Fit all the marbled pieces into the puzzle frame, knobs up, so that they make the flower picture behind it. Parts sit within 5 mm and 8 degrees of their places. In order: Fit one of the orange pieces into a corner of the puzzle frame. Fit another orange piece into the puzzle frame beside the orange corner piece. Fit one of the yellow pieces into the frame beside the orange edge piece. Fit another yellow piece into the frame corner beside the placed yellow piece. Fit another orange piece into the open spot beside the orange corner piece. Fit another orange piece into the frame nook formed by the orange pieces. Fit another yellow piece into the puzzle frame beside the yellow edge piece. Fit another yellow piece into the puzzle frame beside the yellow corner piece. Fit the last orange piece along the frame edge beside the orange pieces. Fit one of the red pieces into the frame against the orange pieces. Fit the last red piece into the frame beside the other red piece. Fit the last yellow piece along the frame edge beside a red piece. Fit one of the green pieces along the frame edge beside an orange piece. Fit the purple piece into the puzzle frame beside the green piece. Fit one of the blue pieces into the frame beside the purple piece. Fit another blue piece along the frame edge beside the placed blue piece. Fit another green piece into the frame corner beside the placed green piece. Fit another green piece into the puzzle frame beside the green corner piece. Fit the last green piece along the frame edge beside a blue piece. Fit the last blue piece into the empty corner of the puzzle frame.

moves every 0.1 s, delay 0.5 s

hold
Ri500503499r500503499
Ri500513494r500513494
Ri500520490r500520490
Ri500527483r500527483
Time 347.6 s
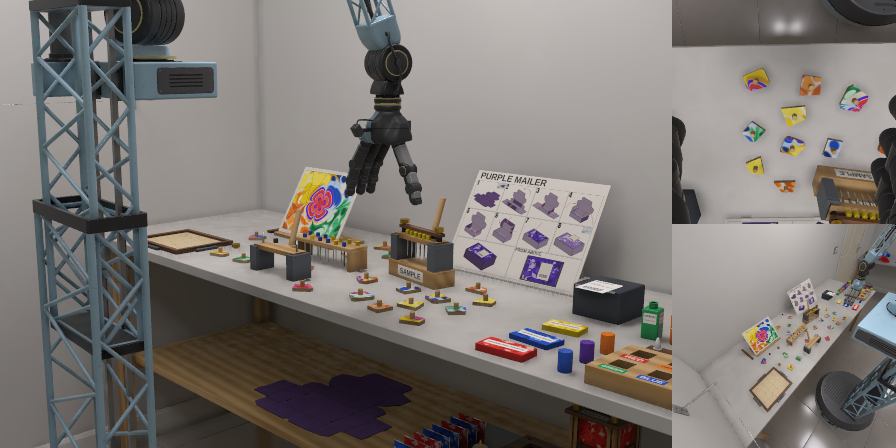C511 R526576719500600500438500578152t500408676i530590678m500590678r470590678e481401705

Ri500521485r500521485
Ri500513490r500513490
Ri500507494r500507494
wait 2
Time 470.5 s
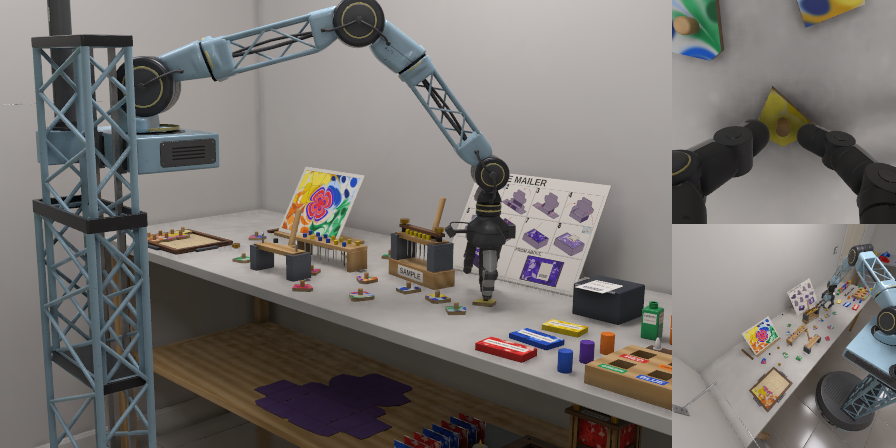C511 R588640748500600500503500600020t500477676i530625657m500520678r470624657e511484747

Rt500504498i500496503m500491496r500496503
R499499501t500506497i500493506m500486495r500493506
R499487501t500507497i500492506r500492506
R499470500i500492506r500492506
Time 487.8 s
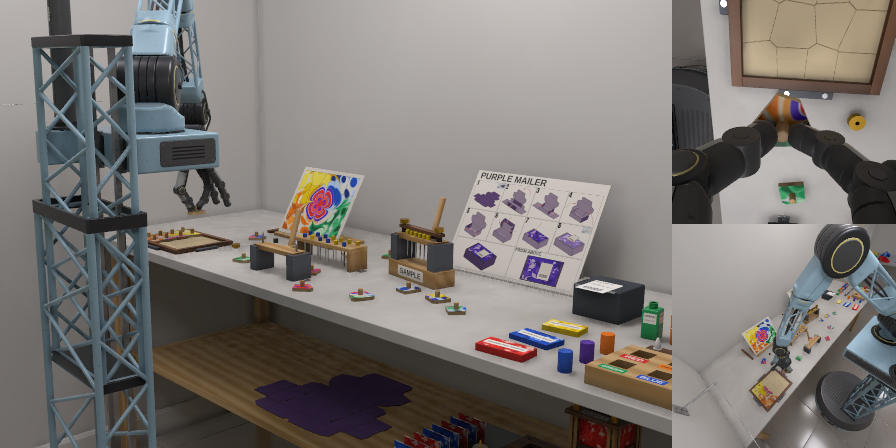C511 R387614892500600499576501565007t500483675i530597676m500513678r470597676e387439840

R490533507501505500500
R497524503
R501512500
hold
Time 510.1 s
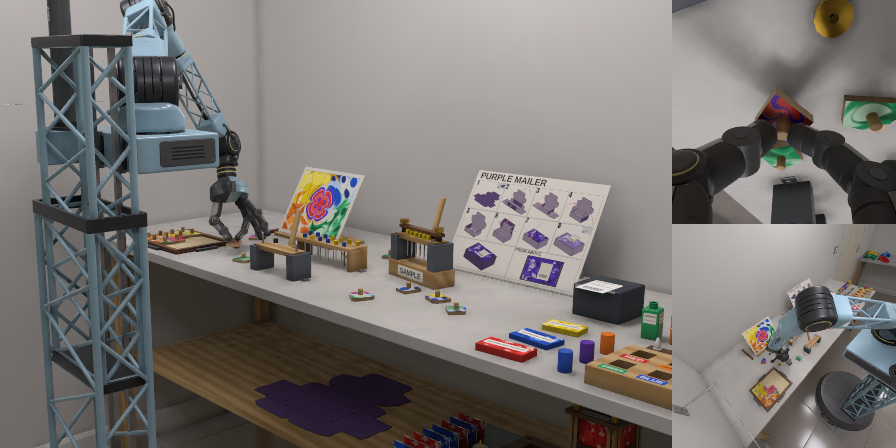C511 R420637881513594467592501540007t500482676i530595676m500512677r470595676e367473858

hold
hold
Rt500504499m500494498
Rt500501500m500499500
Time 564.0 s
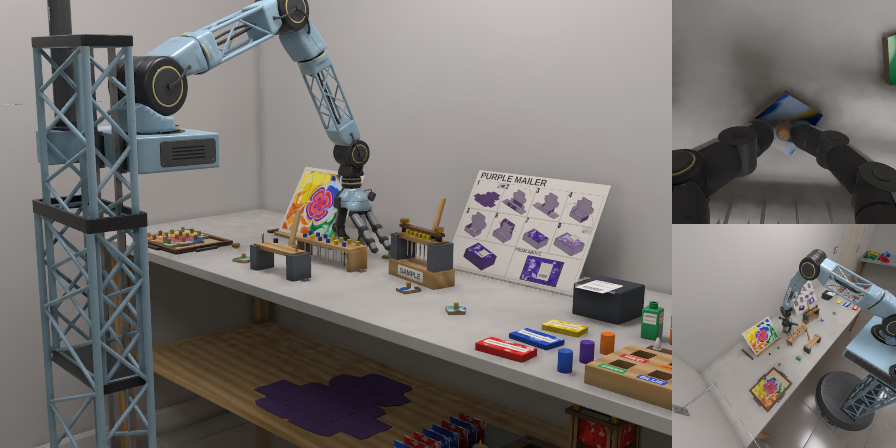C511 R508642874500600500569500428012t500480676i530622659m500515679r470625657e461473837

R500498499t500507497i500493506r500492507
R500492500t500508497i500494505m500487495r500490507
R497479502500498500500i500495503r500493505
R490465504500495500500i500496503m500488495r500494504
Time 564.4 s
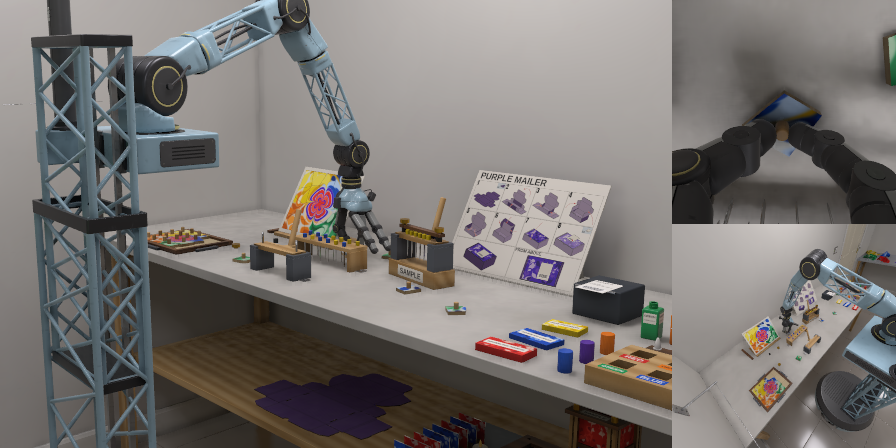C511 R508642874500600500569500428008t500482676i530622660m500513679r470624657e462473837

R478455509500489500500i500498501r500492505
R466452514499482500500
R453458520499475500500
R443470524499470500500i500497502r500495502e471471498
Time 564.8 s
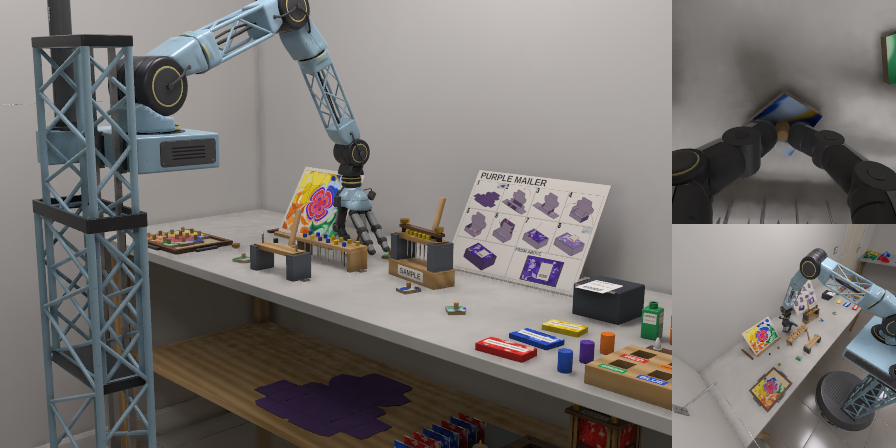C511 R508640874500600500569500428006t500482676i530612667m500512678r470612667e462472836

R437483527500467501500i500495503r500496502e473481502
R436494527500466501500r500495502e474490508
R436501528500466500500r500495502e475496512
R434505527499467500500i500498501e476501514
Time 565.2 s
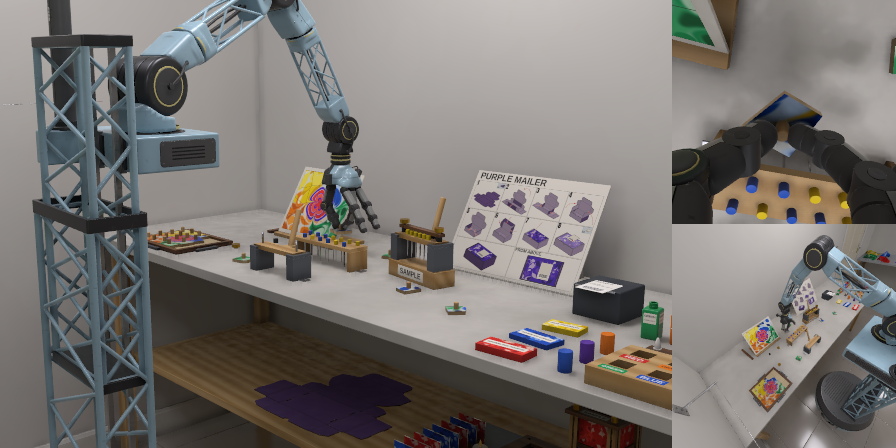C511 R498622878500600500581500442006t500482676i530608670m500512678r470605672e454458834

R435505527499467500500i500498501r500497502
R436506527500467501500
R436507527500466501500
R436509527500467501500i500498501r500499500
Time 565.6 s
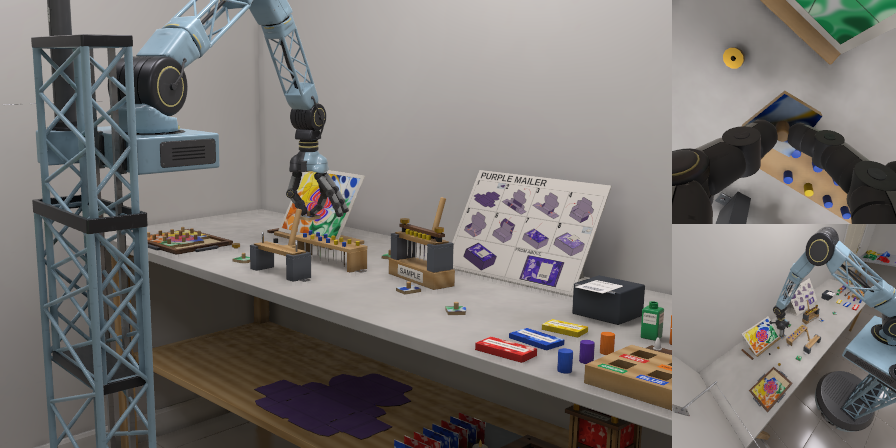C511 R473616889500600501599500484006t500482676i530603673m500512678r470599674e442449835

R436509528500467500500
R435510527501467500500
R436511527501467500500
R438512526501467500500
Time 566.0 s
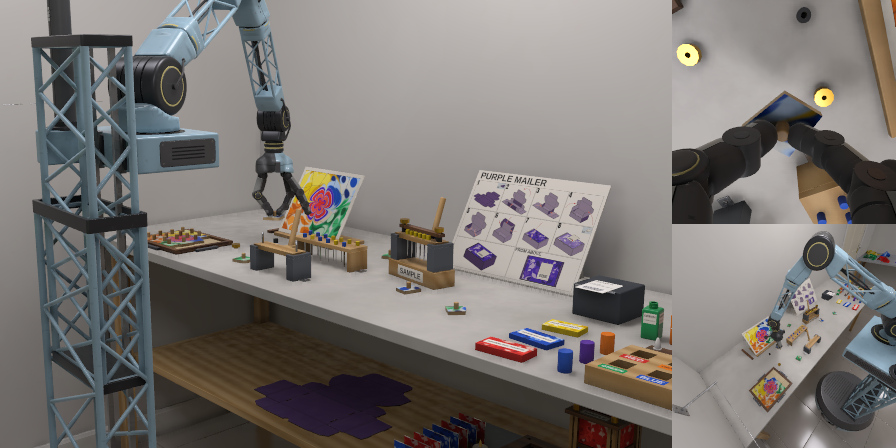C511 R447619899500600500595500531006t500482676i530602674m500512678r470596676e431450841

R443513524500470500500
R453514519500475500500
R467517514500483501500
R480522509501490501500
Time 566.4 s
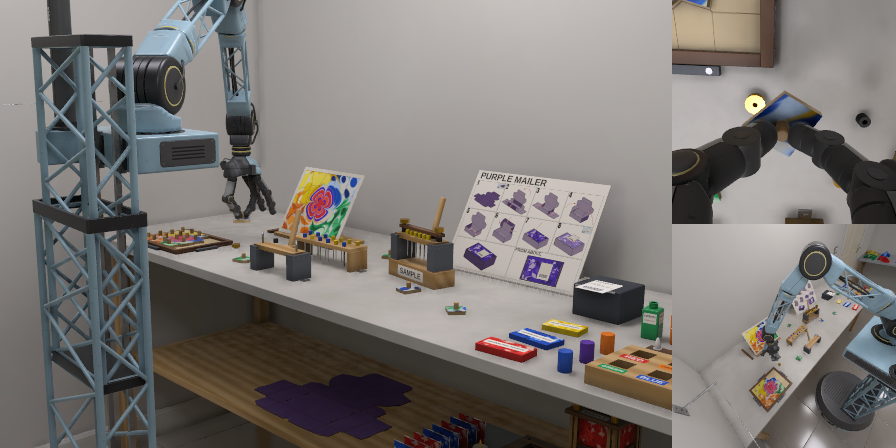C511 R420623910500600500570500571006t500482676i530600674m500512678r470595676e420455847

R490523504501495500500
R496518501
R499510500
hold
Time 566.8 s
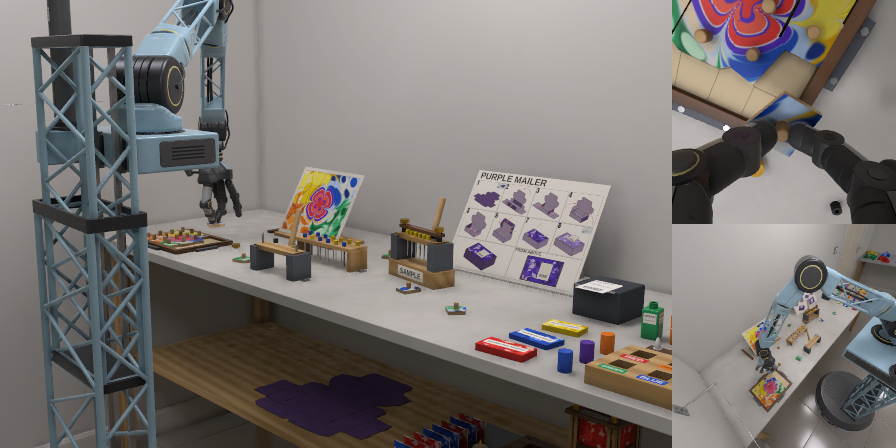C511 R401627918500600500540500592006t500482676i530600674m500512678r470595676e411462854

hold
hold
hold
R501500500
